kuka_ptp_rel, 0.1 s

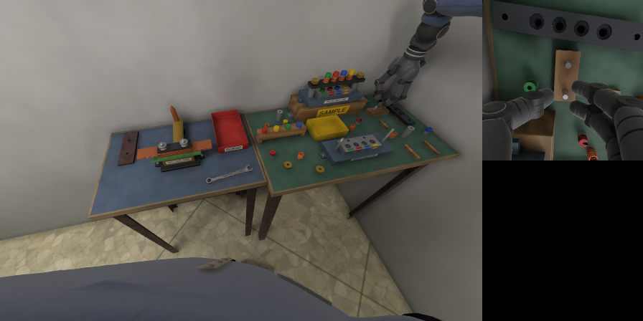R joints 114 31 -131 68 -71 28 -84, 955 -394 72, 1 0 -100, -88 -48 0, 21, tips 0 -23 177, 15 21 178, -15 21 178. Torso joints 548. Base. Camera 129 14 555, 57 16 -80, 27 -96 -1

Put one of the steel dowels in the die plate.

PTP_REL {A1 -0.21, A2 0.04, A3 0.04, A4 0.04, A5 0.16, A6 -0.16, A7 0.09}
GRIP(21.8)
